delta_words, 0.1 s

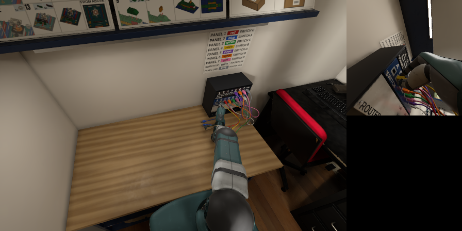R 328 783 794, 30 6 95, -1 -100 7, 2, tips 14 35 125, 16 58 126, 7 45 63. Base. Head -15 49. Camera 1737, 0 75 66, 100 0 0

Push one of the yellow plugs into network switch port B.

R right 0 tipaway 0 open 8t500493499i499507499m500500502 B500500500
